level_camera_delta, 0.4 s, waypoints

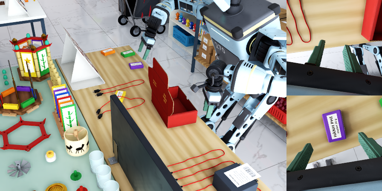R 6 898 1783, -33 94 -9, -27 0 96, 100. L 289 837 1112, -6 100 0, -6 -1 100, 40. Base. Camera 987, 1 56 83, 100 -1 0

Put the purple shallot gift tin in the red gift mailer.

R471536495500499500480
